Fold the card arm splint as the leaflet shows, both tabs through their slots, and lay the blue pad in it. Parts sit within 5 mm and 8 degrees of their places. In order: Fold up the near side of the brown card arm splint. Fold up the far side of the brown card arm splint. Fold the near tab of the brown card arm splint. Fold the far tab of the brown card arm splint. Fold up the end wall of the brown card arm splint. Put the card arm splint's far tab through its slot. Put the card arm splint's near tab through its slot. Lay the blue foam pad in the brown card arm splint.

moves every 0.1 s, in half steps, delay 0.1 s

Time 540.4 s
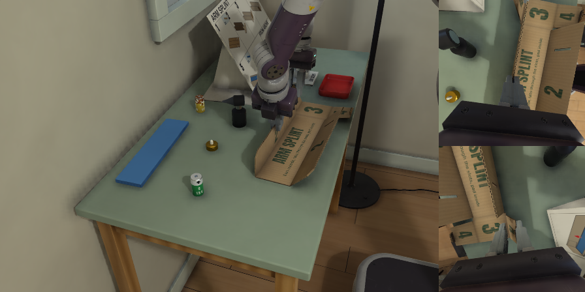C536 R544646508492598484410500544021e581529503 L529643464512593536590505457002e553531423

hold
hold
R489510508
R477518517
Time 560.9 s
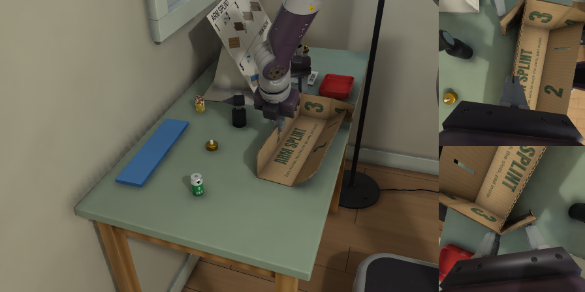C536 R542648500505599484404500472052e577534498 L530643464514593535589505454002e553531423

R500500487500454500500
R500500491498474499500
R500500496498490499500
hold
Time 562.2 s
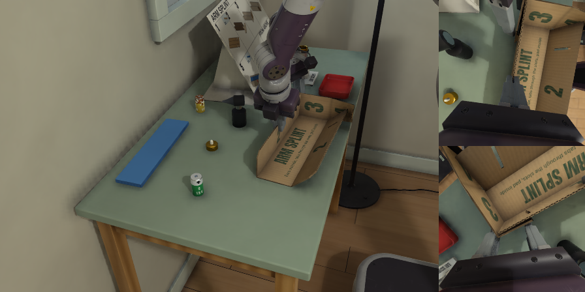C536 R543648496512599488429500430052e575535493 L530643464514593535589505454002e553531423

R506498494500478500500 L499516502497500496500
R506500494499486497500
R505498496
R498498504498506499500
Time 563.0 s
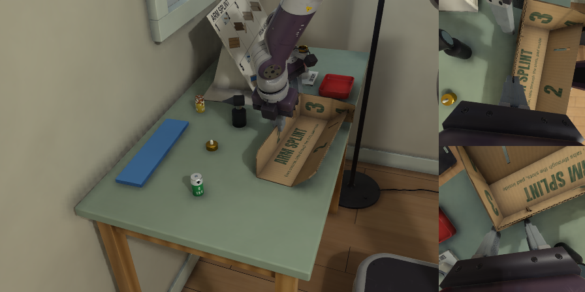C536 R541648498513598488434500425052e575536493 L530643464516593534588502453002e553532423

hold
R497474496503496504504
R494448494506492506508
R494440494506490506500
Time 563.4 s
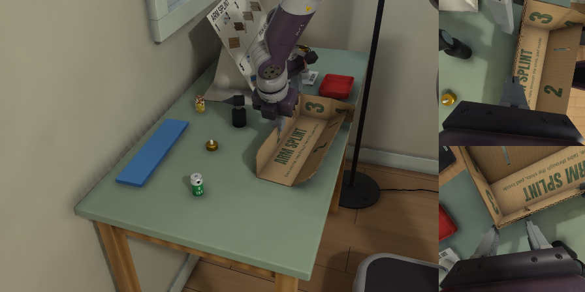C536 R541642497511599491436500423060e577531492 L530643464516593534588502453002e553532423

R500444491505490507506
R531458476500492509500
R567472461497492510507
R582484453494492511500
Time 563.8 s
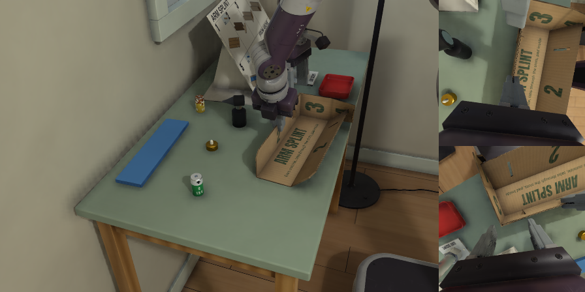C536 R545633493505600493441497419074e582522489 L530643464516593534588502453002e553532423

R586494451494492511507
R587504449494492511500
R584512450492492511507
R577522453493492510500
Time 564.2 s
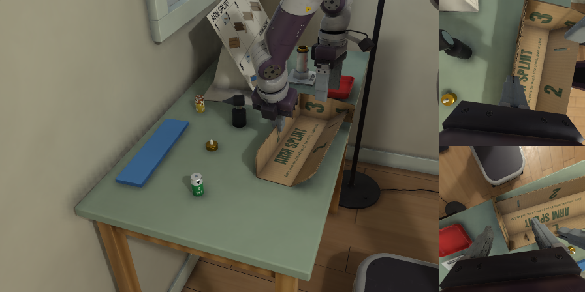C536 R564633482496599489447488416088e591512485 L530643464516593534588502453002e553532423

R572530459495492509507
R558550468494492511500
R541570474494492511500
R526568485496494507500e522568496 Le497510505
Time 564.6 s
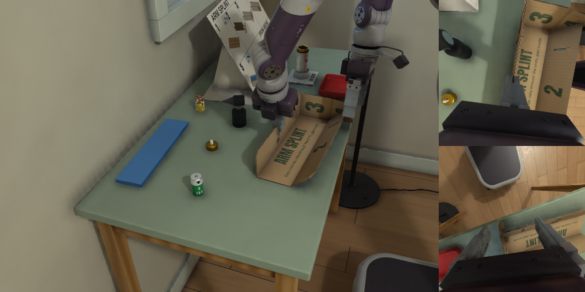C536 R578642474489598485453481413094e602517481 L530643464516593534588502453002e553532423

R510552494e499550502 Le496508507
R500532500
R500512500
R500502500
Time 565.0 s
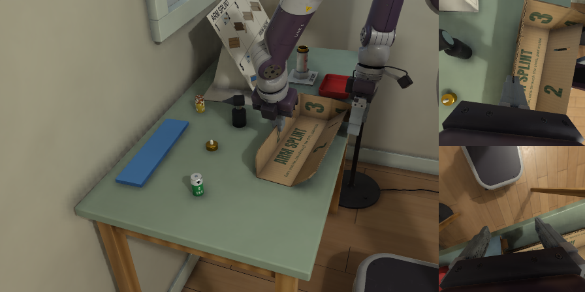C536 R580652473488598483456480413094e604528480 L530643464516593534588502453002e552532423

hold
hold
R480498503498506499500
R464494508498512499500
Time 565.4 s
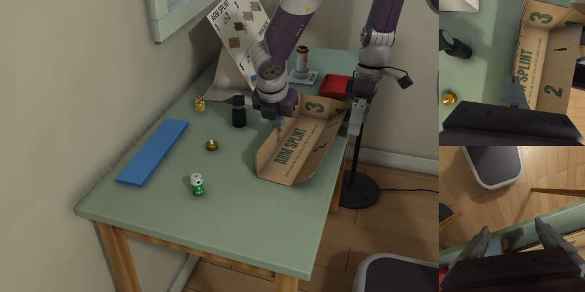C536 R580652473487598483455479413094e605528480 L530643464516593534588502453002e552532423

R466486509499514497500
R474476511497516496500
R475478512497524496500
R476482510498530495500
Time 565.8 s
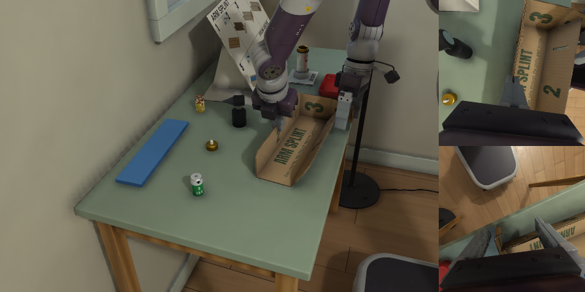C536 R573648475487598483442479421094e597524482 L530643464516593534588502453002e552532423

R475488512498532492500 L502516501
R475492512497534494482 L499516502
R480496499497534494500 L496516503
R485496485498530495469 L496516503
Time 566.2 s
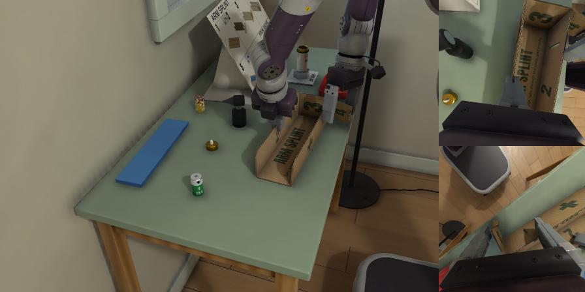C536 R568646477488598484426481436078e593522483 L529643464516593534589502454002e552532423

R485496481497528496500
R482496483497524496488
R477494488497516496500
R477496492498508499492
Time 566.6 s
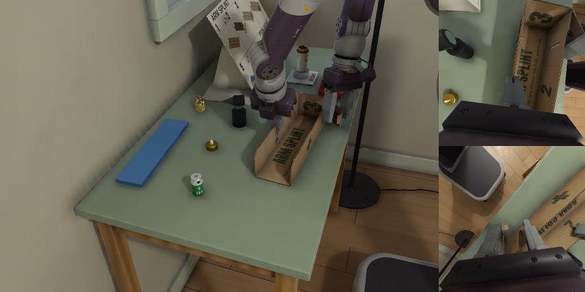C536 R566645473489598485414483452048e589521481 L529643464516593534589502454002e552532423

R479496498501494503500
R481496501502482505500
R484496500500484504500
hold
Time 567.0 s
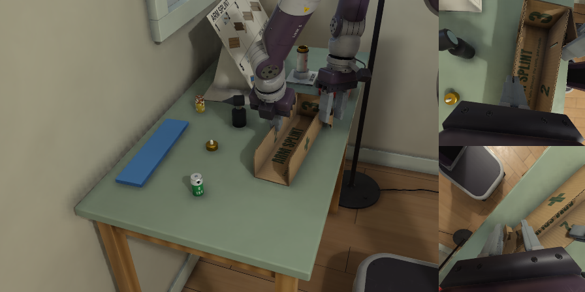C536 R562645473489598485417483447040e586521480 L528643464515593535589503454002e552532423

hold
R493498501
hold
hold
R485496508501492503503 L504516502
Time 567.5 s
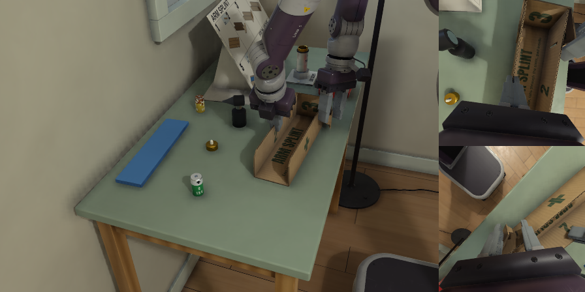C536 R562645473489598484418482446040e586521480 L528643464515593535589503454002e552532423

R478496515502484505496 L501516503
R479498514502480505500
R485498508502476508500 L504516502
R493500505504468509500
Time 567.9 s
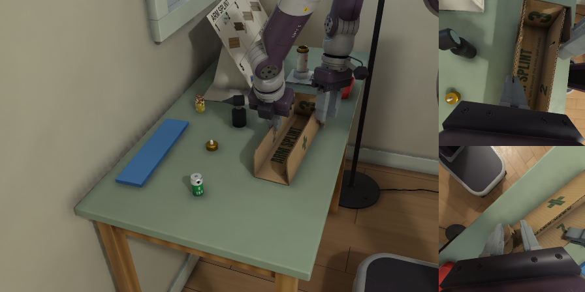C536 R560645475489598484424482438035e585521482 L528643465515593535589503455002e552532423

R499500502504460509500
R502502501503454511500 L504516500
R501502503505452512500
R500500504506456510500 L504516502
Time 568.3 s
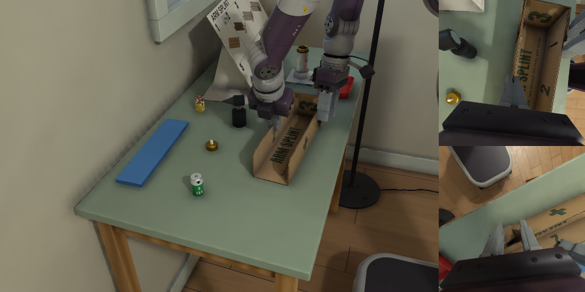C536 R560645476488598483450479416036e588523483 L527643465515593535589503455002e552533423

R498500504505464507500
R495500504502478505500
R495498502499494502500
R506496494498508499500
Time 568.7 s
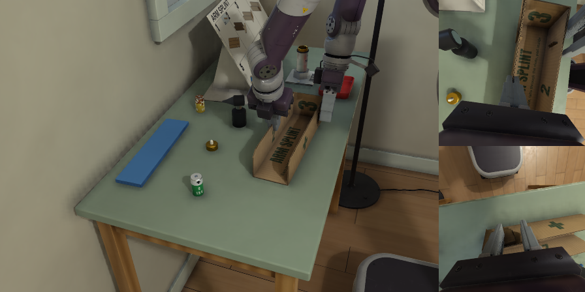C536 R560646476487598482470479407036e589523483 L527643465514593535589503455002e552533423

R515494490499516497500
R514496491499512497500
hold
hold
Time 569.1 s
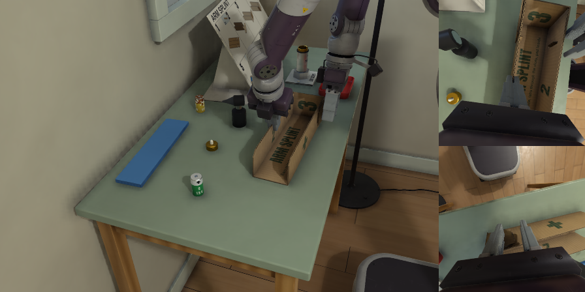C536 R562645475487598483462479410036e591522482 L527643465514593535589503455002e552533423

hold
R513478493 L502508501500502500500
R524458490501502498500 L497502501500500500518
R523452494506502497500
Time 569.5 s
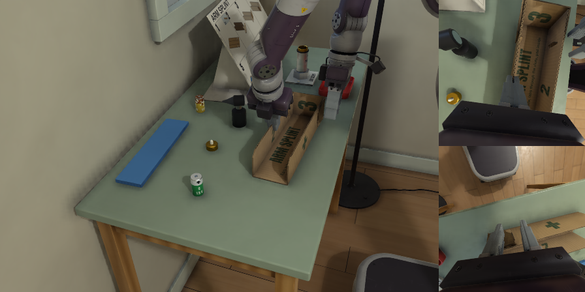C536 R564642474487598483461479410036e592520482 L527643465515593535590503456002e552533423

R521452500514504494500 L503500499
R521454502516504491500 L503496499502500501514
R522462505516504491500 L503484499
R520470509514504494500 L503470499
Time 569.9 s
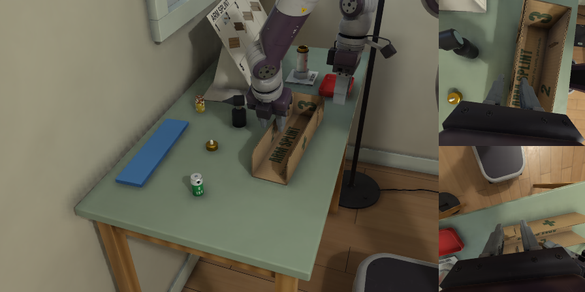C536 R568631474492599492458490410036e594508478 L527643465514592535590503456034e552533423

R519470510514504496500 L503464499
R518470512512504495500 L502464496499502502516
R510482507509502496500 L497460489
L494458481499506502508
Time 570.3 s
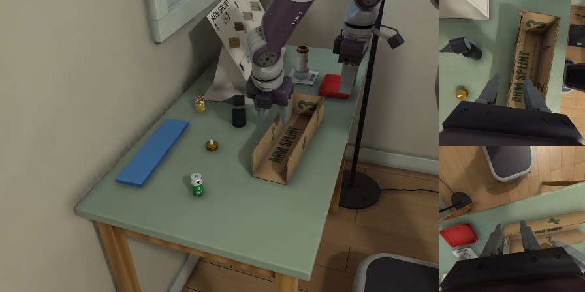C536 R572625476494600501455499411036e599502475 L527635465514593535589504455050e554527422

R500500500 L492466473503532511500
L491478466509558521508
L492488459511568526500
L491494457508570527508
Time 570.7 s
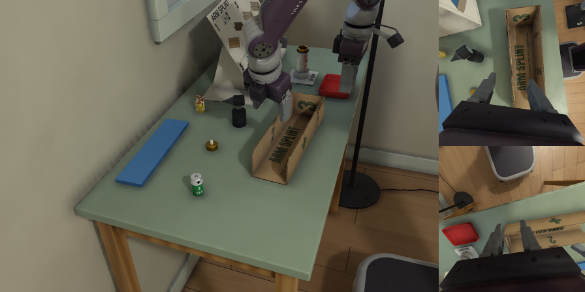C536 R571625476495600502455500411036e600502475 L524629457514592535566518427066e555521416

L491498457509570525500
L491498457509568525508
L491500457508568527500
L491498457510570528508
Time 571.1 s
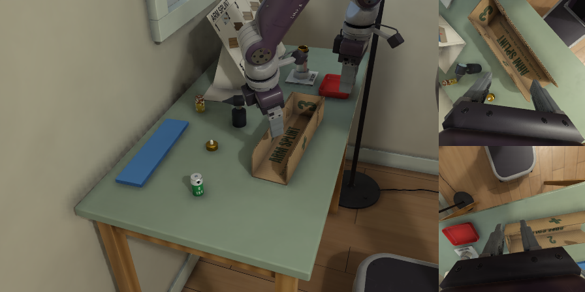C536 R571625476495600502455500411036e600502475 L522628448514593535521531407082e554521411

L491500457511570526500
L490500456509568525504
L491500457508568527500
L493500458508568527500
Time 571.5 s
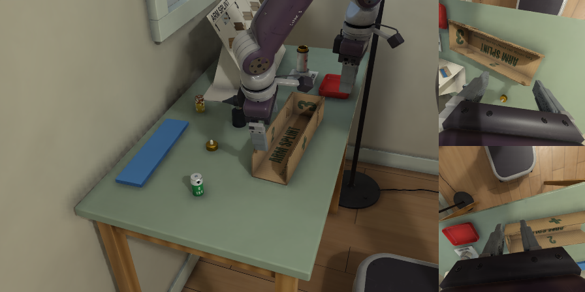C536 R571625476495600502455500411036e600502475 L519628438513593535458537417094e553520404

L493502458509568525500
L489502458509570525500
L489502458510570528500
L493502458510568528500
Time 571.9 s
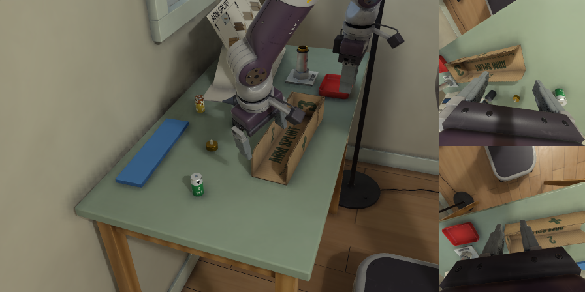C536 R571625476495600502455500411036e600502475 L517629429514593535420531450094e552521400

L493500458508568527500
L491500457508568527500
L491502457508568527500
L491502459509566525500
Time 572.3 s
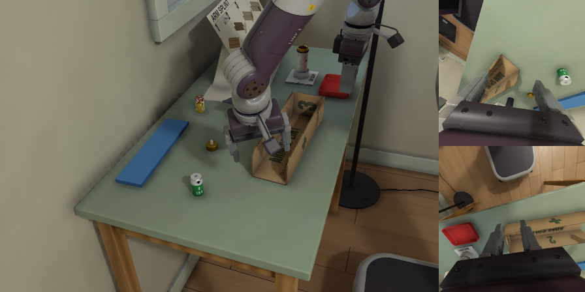C536 R571625476495600502455500411036e600502475 L515630420513593535401514500094e551522394

L491502459507552520500
L493502462504534514500
L498500478501516507500
L501500494
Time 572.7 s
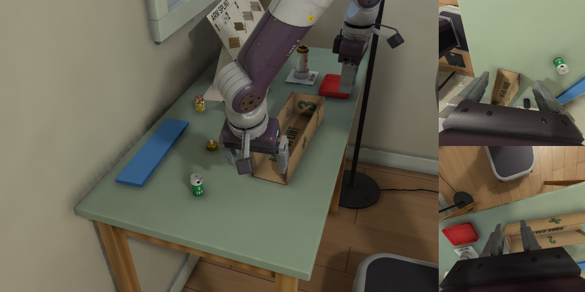C536 R571625476495600503455500411036e600502475 L512630411513593535406500535094e550524389

hold
hold
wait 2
R504498500 L504496502
L505496503
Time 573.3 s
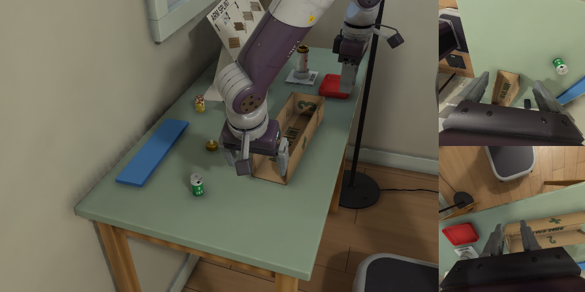C536 R571625476495600503455500411036e600502475 L512631411513593535406500535094e550524388

hold
hold
hold
B503500500
B513501500
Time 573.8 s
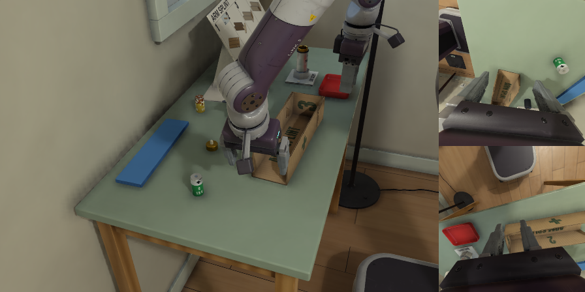C536 R572624476495600503455500411036e600502475 L513630411513593535406500535094e550523389

B525503500
L495502502 B536505500
R494502503 B545506500
B552507500
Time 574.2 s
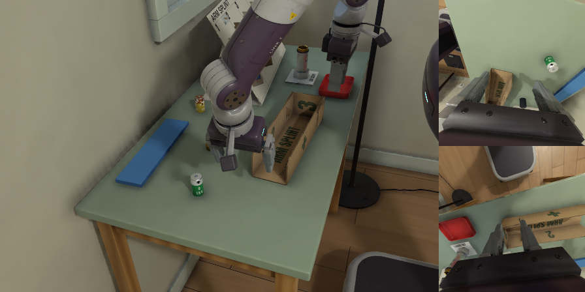C536 R563624479495600503455500411036e590502477 L504630413512593535406499535094e540523391

B556507500
B558507500
B557507499
B553507499
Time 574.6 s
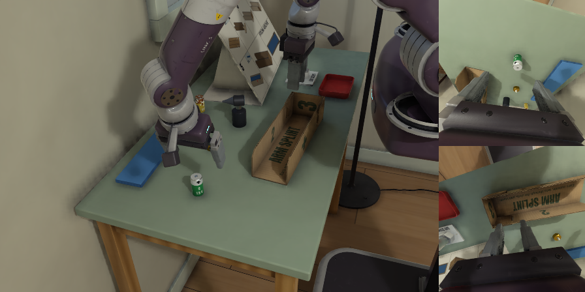C536 R535625485495600503455500411036e560502485 L476630420513593535406500535094e510523398

B546506500
B538505500
B527503500
B515502500
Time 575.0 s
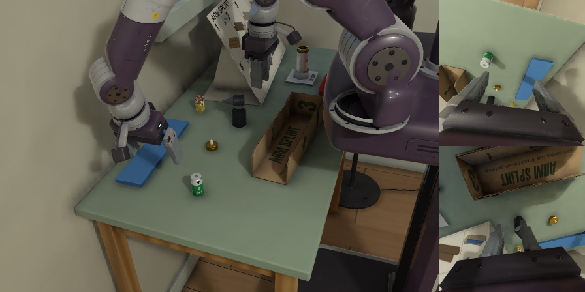C536 R517625490496600502455500411036e546502488 L458631424513593535406500535094e496523402

hold
hold
hold
hold
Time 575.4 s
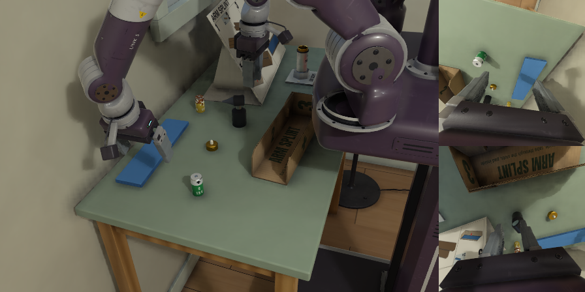C536 R514624490495600503455500411036e542502489 L455630425513593535406500535094e492523403

hold
L472512514
L449526527
L446542532500498500500
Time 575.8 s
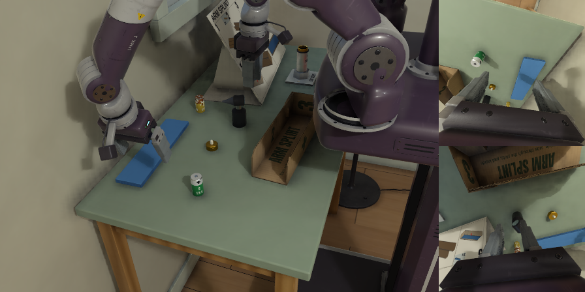C536 R514624490495600503455500411036e542502489 L452631426513593535406500535094e490525403

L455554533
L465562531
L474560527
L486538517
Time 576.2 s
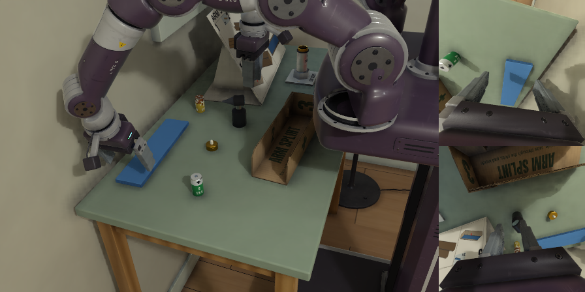C536 R514624490495600503455500411036e542502489 L441645434514593535406501535094e481543408

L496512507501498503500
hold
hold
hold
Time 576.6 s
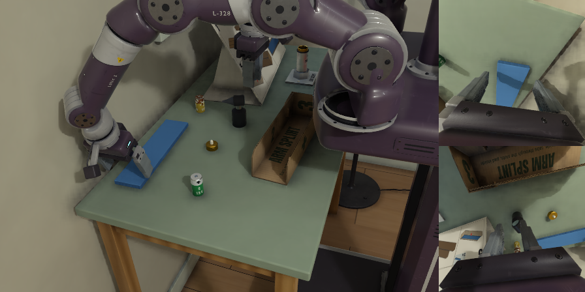C536 R514624490495600503455500411036e542502489 L440648435513593535406500534094e481545409

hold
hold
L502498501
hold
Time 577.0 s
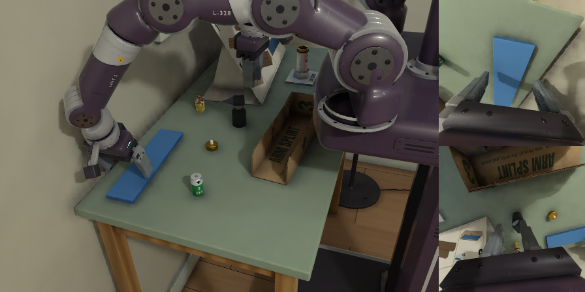C536 R514624490495600503455500411036e542502489 L440648435513593535406500534094e481545409

L500500491
L495504472
L491506459
L491506454
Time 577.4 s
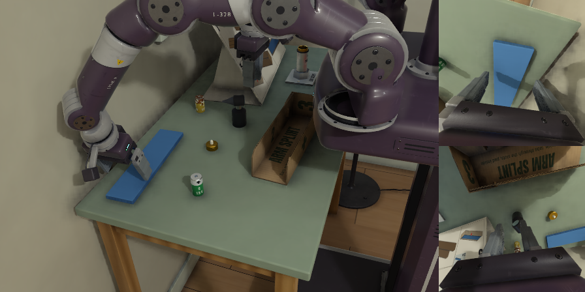C536 R514624491495600502455500411036e542502489 L439649433513593535406500534094e480546407

L496510466
L500518484
L504522497
L502518501
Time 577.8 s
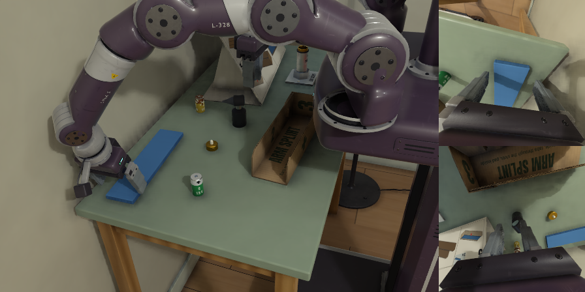C536 R514624490495600503455500411036e542502489 L437653425513593535406500534094e479550403

L502512501500500500493
L502508501
L502502501500500500493
hold
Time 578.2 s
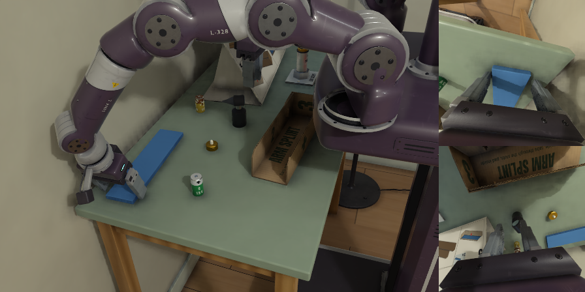C536 R514624490495600503455500411036e542502489 L437656425513593535406500534080e478552403

L502498501499500502493
hold
L502498501500500500493
hold
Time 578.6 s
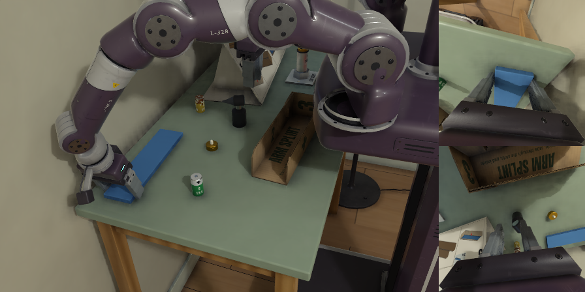C536 R514624490495600503455500411036e542502489 L437656425513593535406500534073e478552403

L503498499500500500493
hold
L504496502
L504486502
L503472499
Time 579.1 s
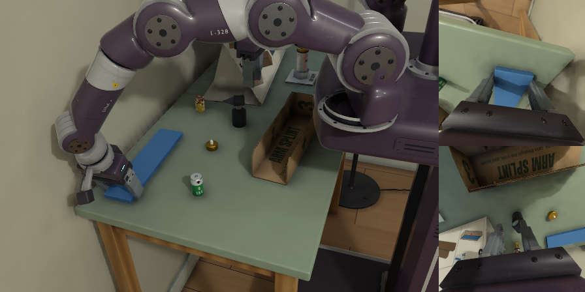C536 R514624490495600503455500411036e542502489 L437655425513593535406500534069e478551403

L505450498
L510430499
L516422495
L522422493
